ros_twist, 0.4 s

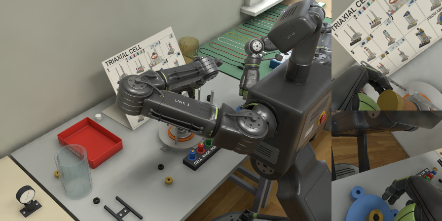R 251 -222 78, -2 -2 -100, -51 86 -1, 51, tips 15 14 124, 24 80 125, 6 80 125, -10 40 66, -22 39 60. L 377 77 164, -3 0 -100, -100 -5 3, 40, tips 15 -18 124, 24 -73 125, 6 -73 125, -10 -43 56, -22 -42 51. Base. Camera -288 909 965, 53 -59 -62, -74 -67 1

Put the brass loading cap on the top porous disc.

right_twist: {linear: {x: 0.000, y: 0.000, z: 0.000}, angular: {x: 0.00, y: 0.00, z: 0.00}}
right_gripper: {position: 0.042}
right_thumb: {thumb_x: 0.000, thumb_y: 0.022, thumb_z: -0.001}
right_index: {index_x: -0.001, index_y: -0.012, index_z: 0.000}
right_middle: {middle_x: 0.000, middle_y: -0.012, middle_z: 0.000}
right_ring: {ring_x: 0.001, ring_y: 0.000, ring_z: -0.002}
right_little: {little_x: 0.001, little_y: 0.001, little_z: -0.003}
left_twist: {linear: {x: 0.001, y: 0.000, z: 0.005}, angular: {x: 0.00, y: 0.00, z: 0.00}}
left_gripper: {position: 0.045}
left_thumb: {thumb_x: -0.003, thumb_y: 0.064, thumb_z: 0.012}
left_index: {index_x: 0.002, index_y: -0.036, index_z: 0.005}
left_middle: {middle_x: 0.000, middle_y: -0.034, middle_z: 0.008}
left_ring: {ring_x: 0.000, ring_y: 0.000, ring_z: 0.000}
left_little: {little_x: 0.000, little_y: 0.000, little_z: 0.000}
cmd_vel: {linear: {x: 0.000, y: 0.000}, angular: {z: 0.000}}
